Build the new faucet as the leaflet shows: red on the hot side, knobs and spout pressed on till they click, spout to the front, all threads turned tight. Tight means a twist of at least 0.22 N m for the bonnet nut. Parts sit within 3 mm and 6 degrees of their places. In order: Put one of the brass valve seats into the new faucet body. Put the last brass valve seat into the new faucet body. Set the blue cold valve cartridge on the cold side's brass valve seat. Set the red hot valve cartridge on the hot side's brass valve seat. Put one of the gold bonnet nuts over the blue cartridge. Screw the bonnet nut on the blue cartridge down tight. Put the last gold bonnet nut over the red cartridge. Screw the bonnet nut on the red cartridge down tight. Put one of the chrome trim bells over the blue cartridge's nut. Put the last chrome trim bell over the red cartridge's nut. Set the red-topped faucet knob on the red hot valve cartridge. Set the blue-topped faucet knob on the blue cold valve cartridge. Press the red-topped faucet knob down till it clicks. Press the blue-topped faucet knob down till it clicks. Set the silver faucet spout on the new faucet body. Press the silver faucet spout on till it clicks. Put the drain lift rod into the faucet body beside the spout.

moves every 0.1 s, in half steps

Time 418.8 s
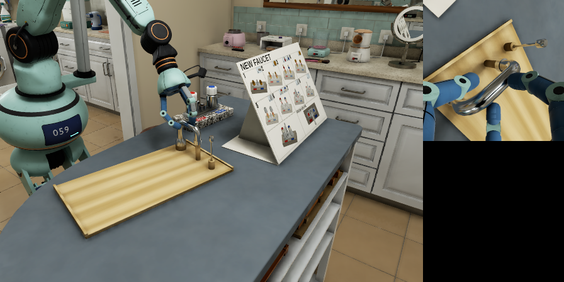C526 R491585454537582457461472412038t500473647i523514646m477513646e408474502

hold
hold
Rt500509500m505497501
hold
Rt500510500m505497501
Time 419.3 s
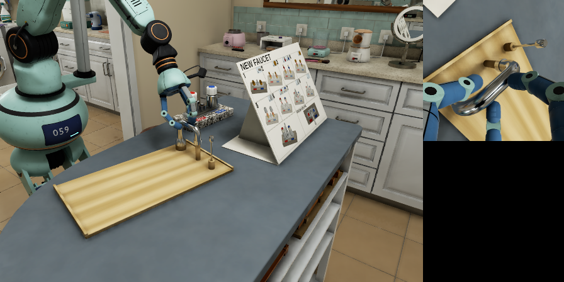C526 R491585454537582457461471412031t500480647i523514646m480512647e408474502

Rm507496499
hold
Rt500503499m507495498
Rt500504498m508495497
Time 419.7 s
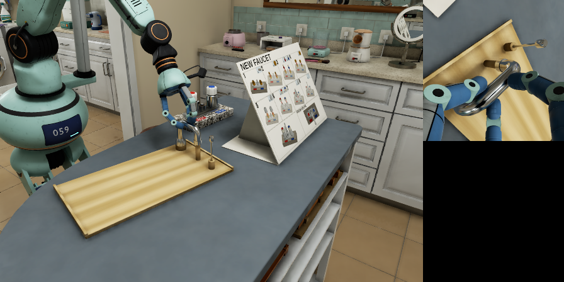C526 R491585454537582457461471412026t500483647i523514646m483510648e408474502

Rt500506497m509494497
Rt500507496m509494496
Rt500508496m510493495
Rm510491494
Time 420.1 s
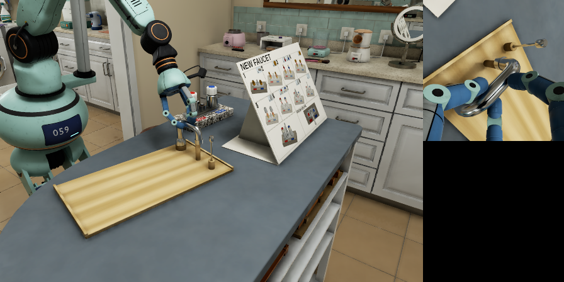C526 R491585454537582457461471412024t500485646i523514646m485511648e408474502

hold
R500496500
R500476500
R500454504500498500500
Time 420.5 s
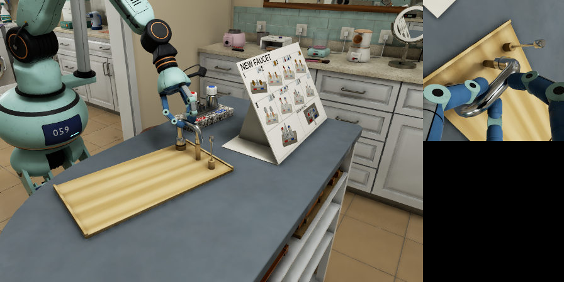C526 R491583454537582457461471412024t500485646i523514646m485511648e407473503

R510446531501496498500
R519446563500494496500
R526454580
R532462587499496497500
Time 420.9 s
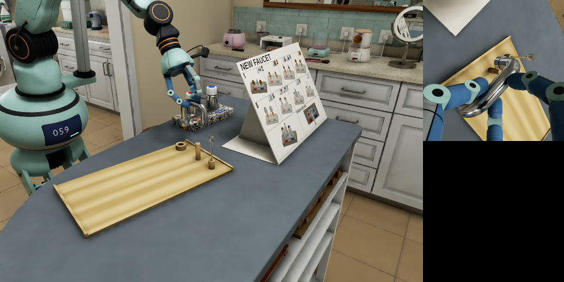C526 R494572465540581458464472411024t500485646i523514646m486511648e402468509

R532468591501496496500
R530474590501496496500
R529476594
R528478596501498498500
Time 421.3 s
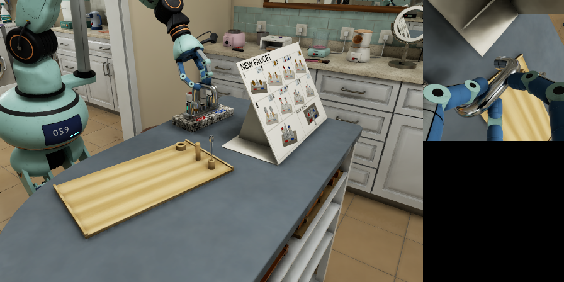C526 R501565486543580459465473410024t500485646i523514646m486511647e402467516

R526482595501496498500
R521490598500496500500
R510502598501494503500
R502514592500494504500
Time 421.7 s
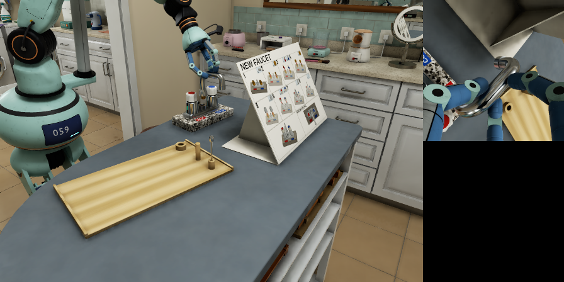C526 R506563508544581461468473409024t500485646i523514646m486511647e404468523

R493528570500494506500
R488538543500496506500
R491526518
R496508505
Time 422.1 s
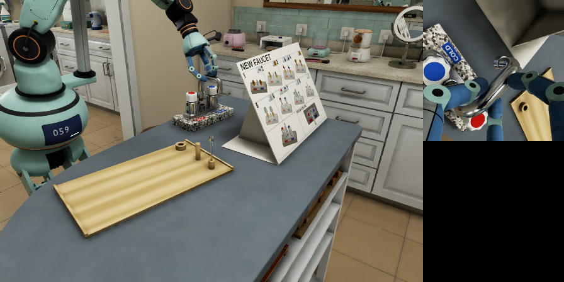C526 R504570519542582461472471408024t500485646i523514646m486511647e407470527

hold
hold
R504502500494506500500
R506506500490514498500
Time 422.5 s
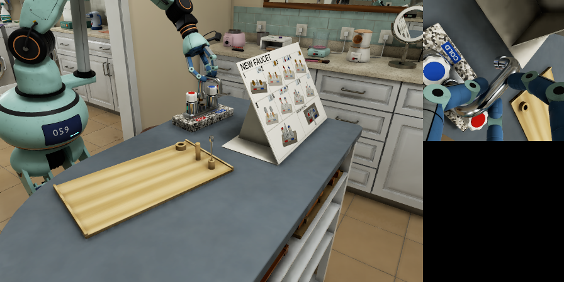C526 R504570518542581459470470409024t500485646i523514646m486511647e408470528

R504510501
R502508501
R498506499
hold
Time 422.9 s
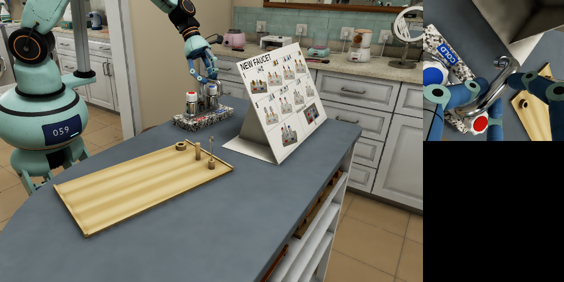C526 R504572518540580456466468412024t500485646i523514646m486511647e410472529

hold
hold
R502504501498502499500
R501508503
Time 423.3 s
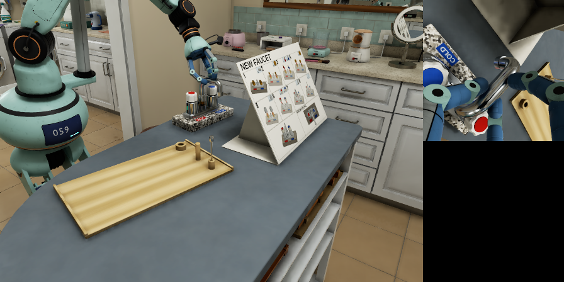C526 R505573519540580455465467412024t500485646i523514646m486511647e411472530

R501510503497502501500
R500512500
R500514500500500500500
R498514499
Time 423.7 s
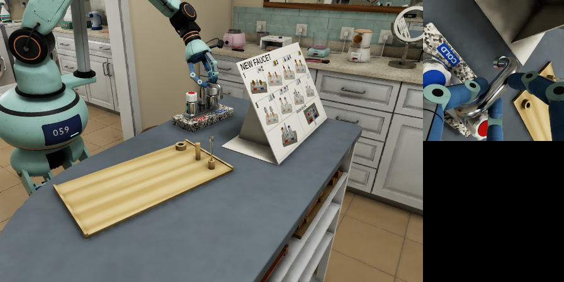C526 R505576519539580454465467413024t500485646i523514646m486511647e413474530

hold
R500502500
hold
hold
Rt500500501m501498499
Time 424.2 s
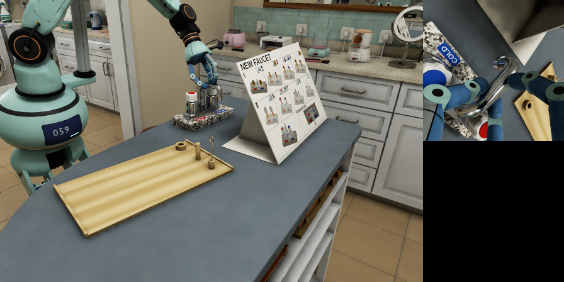C526 R505576519539580454465467412024t500484646i523514646m486511647e413474530

Rt500500501m500499500
Rt500499500i501501500m499500500
Rt500498499i503502500m498501500
Rt500496499i505503500m496502499
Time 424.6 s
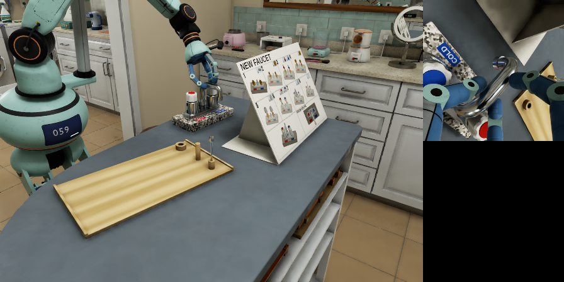C526 R505576519539580454465467412029t500482647i525515646m483512648e413474530

Rt500491499i503501500m492503499
Rt500493500i499499500m493502499
Ri496497500m496501499
R500498500m499499499
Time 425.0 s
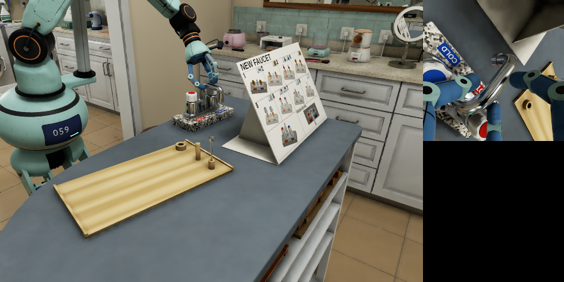C526 R505576519539580454465467412038t500475646i524514646m477514646e413474530

R500490500m500499500
R500482500
R500478500
R500480500
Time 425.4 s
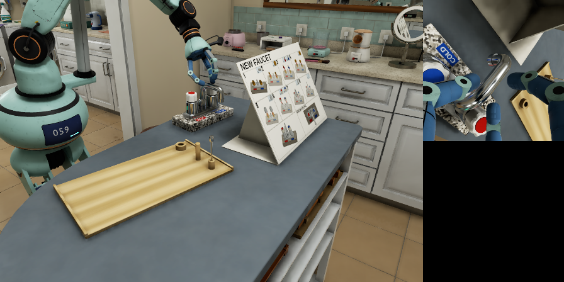C526 R505572519539580454465467412036t500474646i523513646m477513647e411473530

R500488500
hold
hold
R499494497506498485500
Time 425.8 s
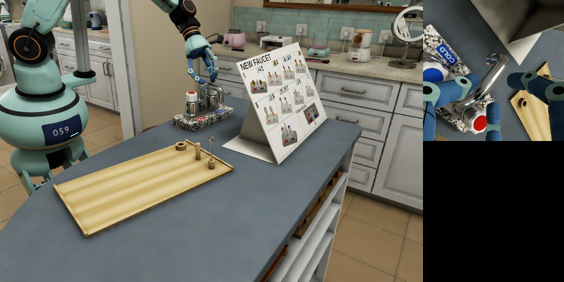C526 R505571519541579454465468412036t500474646i523513646m477513647e411472530

R497488497512494473500
R495488496518494470500
R497490497521494472500
R501490498526494476500
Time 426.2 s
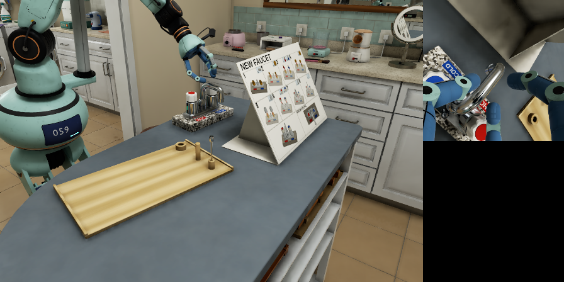C526 R505568518559574467463488408036t500474646i523513646m477513647e403467526

R500490500529494479500
R494492500532494484500
R492496499534494489500
R496494499535494492500
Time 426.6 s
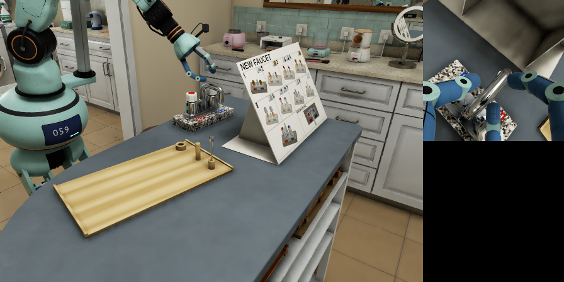C526 R504567519568572488468515407036t500474646i523513646m477513647e398464521

R498492499536496496500
R496494499535496504500
R496498500534496511500
R502500505532496516500
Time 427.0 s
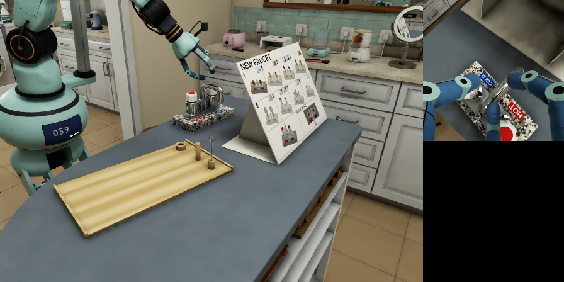C526 R503566519565575509469537412036t500474646i523513646m477513647e395463517

R505504508525498524500
R505508504518500530500
R501510498513502533500
R497514501506504534500
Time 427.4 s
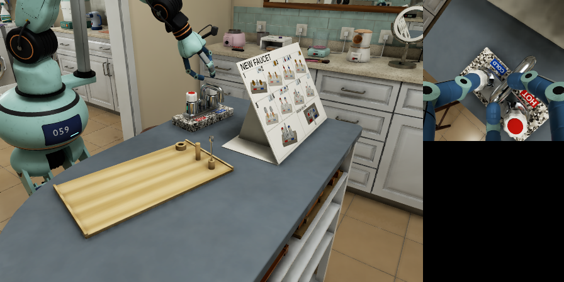C526 R503568520547586519460540418036t500474646i523513646m477513647e400466515

R495514507499506536500
R498516510492506533500
R500516511487506529500
R500510504485508524500
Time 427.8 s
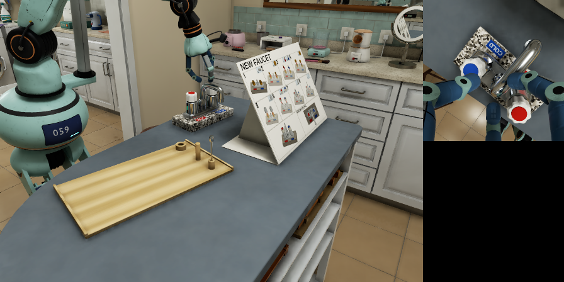C526 R502572522525596511448523418036t500474646i523513646m477513647e408471517

R501504498485510518500
R502502494487510512500
R502504494487508512500
R504508491482510513500
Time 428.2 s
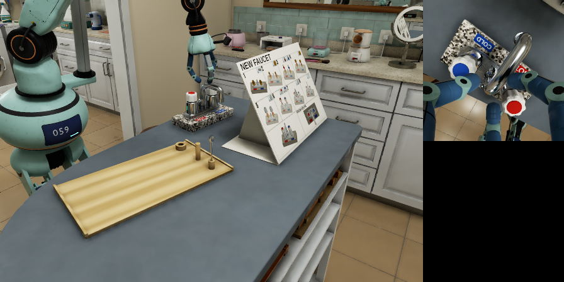C526 R502572520515599500441509420036t500474646i523513646m477513647e413474519

R507514488481512510500
R507522492487508506500
R504526495
R501518498
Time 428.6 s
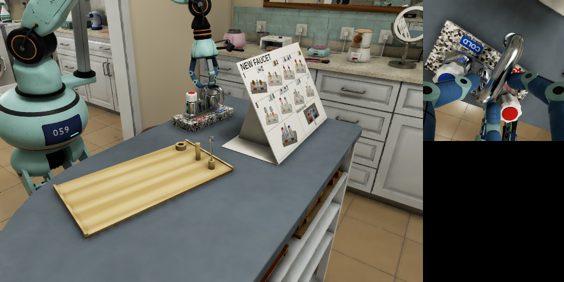C526 R503577518511599491436500423036t500474646i523513646m477513647e417478521

hold
hold
hold
Rt500505500i496498500m504498500
hold
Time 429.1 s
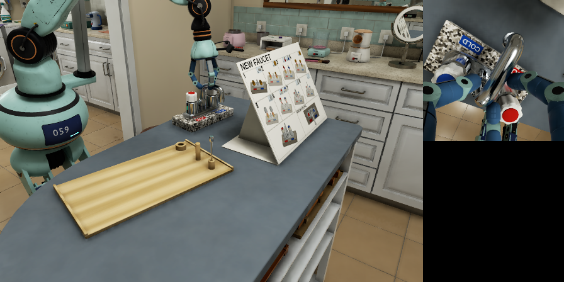C526 R503577518511599491437500423033t500477647i521512646m479512647e417478521

Rt500505500i496498500m504498500
Rt500505500i496498500m505497500
Rt500499500i499499500m500499500
Rt500511495i487492493m514491493
Rt500522487i474484482m527483481
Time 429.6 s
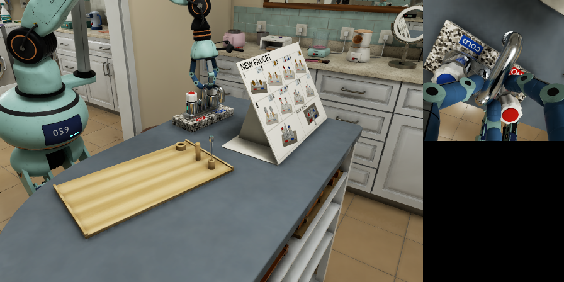C526 R503577518511599491437500423025t500479647i517510646m482511647e417478521

Rt500532480i466479472m536478470
Rt500532479i476481479m525480477
Rt500534478i481481484m518481484
Rt500533478i482480483m517480484
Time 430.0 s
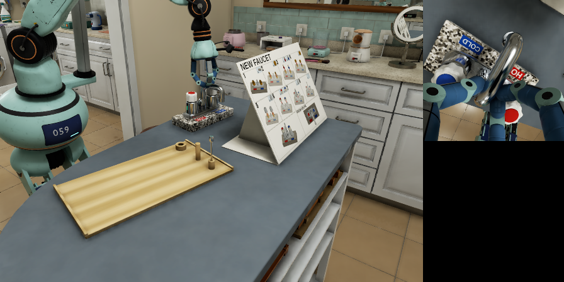C526 R503578518511599491437500423011t500481646i506509641m495509641e417478521

Rt500532479i482479483m516479484
hold
Ri483479483m516478483
hold
R500500500498502499500i484478484m515478484
R497498501497504497500
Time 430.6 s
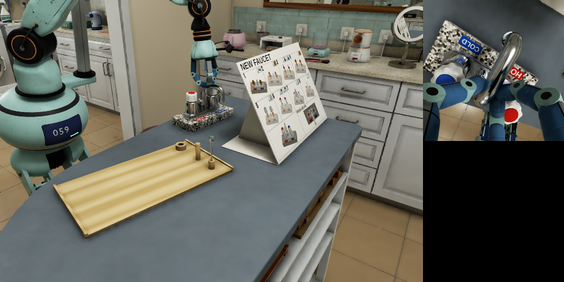C526 R502577518511599490436500423010t500480646i506508641m495508641e417478521

R494498504496506494500t500533478i486478484m513477485
R493498506494508493500
R494498504496508494500i487477485m512477486
R497504501
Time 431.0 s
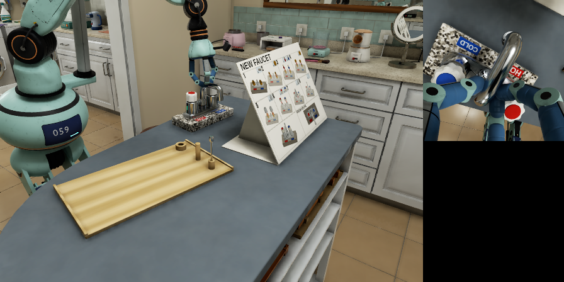C526 R501577519515598486432500427010t500480646i506508641m495508641e415476522

R500508500
R500510500t500534477i488477485m510476486
R499512502i489477486m509476487
R497516501
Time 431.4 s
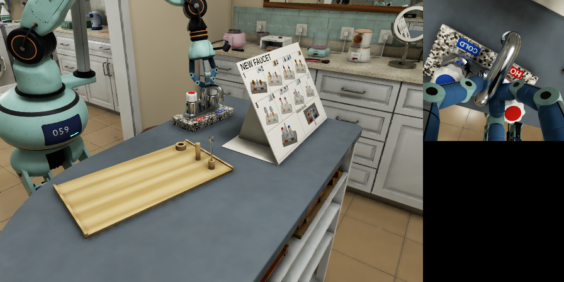C526 R501578519515598486432501427010t500480646i507507641m495508641e415476522

R497518501i490477486m507476488
R497522503
R500522504t500532481i476483479m522482479
hold
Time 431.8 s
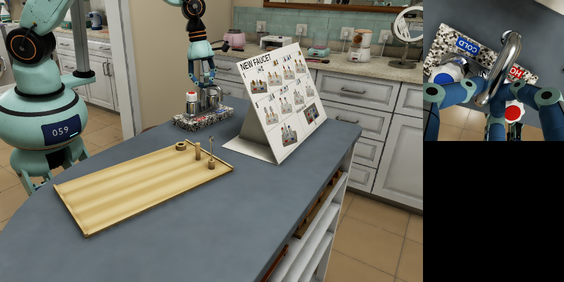C526 R501578519516598487432501427010t500481645i506508641m496509640e415476522

hold
hold
R501510503
R500500500
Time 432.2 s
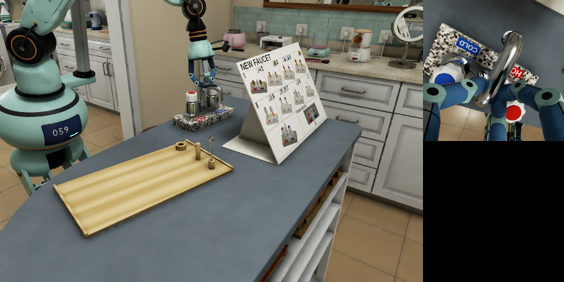C526 R501578519516598487432501427011t500482645i506509641m496509641e415476522

R500498500
R500496500
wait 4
R500496500
R500494500
hold
hold
R502494501
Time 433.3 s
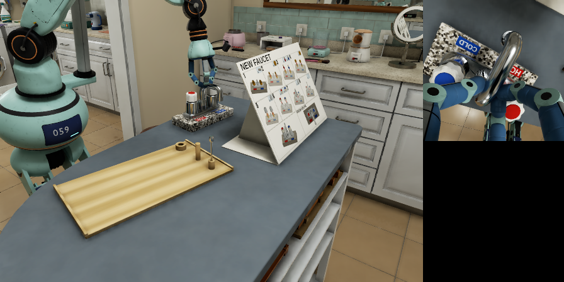C526 R501577519515598487432500427011t500481646i506509642m496509641e415476522

R503494503i477481478m522481478
R503498503
R501502503
R501506503
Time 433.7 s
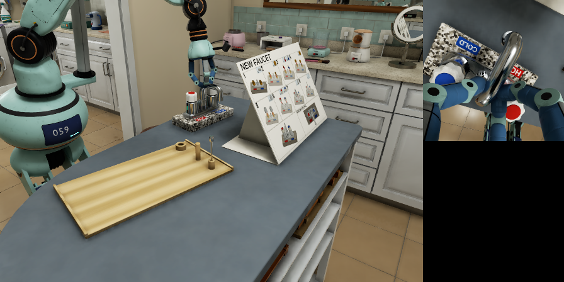C526 R501578519515598487432500427011t500482646i506509642m496510641e415476522

R501510503
R501514503
R501518503
R501522503
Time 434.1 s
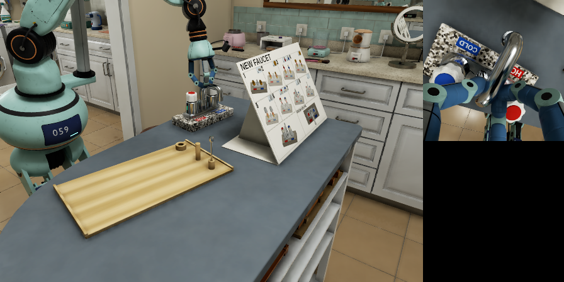C526 R501578519516598486432501427011t500482646i506509641m496510641e415476522

R501526503
hold
hold
R501512503
R500500500
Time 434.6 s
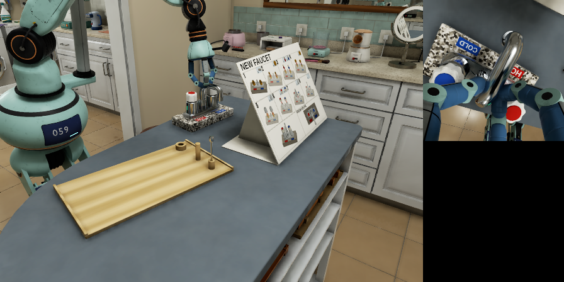C526 R501578519516598487432501427011t500482646i506509641m496510640e415476522

R500496500
R500494500
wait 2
R501494503
hold
R501498503
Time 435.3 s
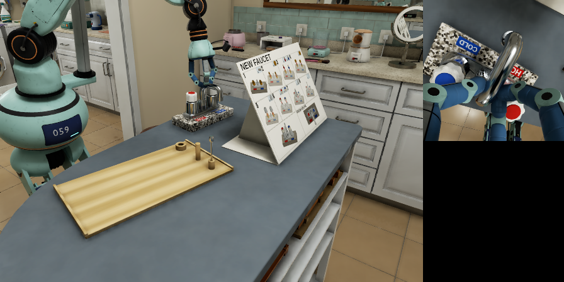C526 R501578519515598487432500427011t500482646i506509641m496510641e415476522

R501502503
R501506503
R501510503
R501514503
R501516503
R501520503
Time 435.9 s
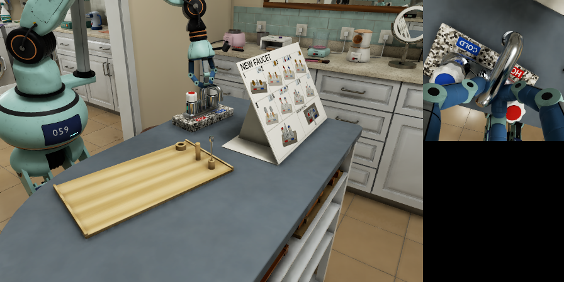C526 R501578519516598486432501427011t500482646i506510641m496510641e415476522

R501524503
R501528503
R501530503
R501530503
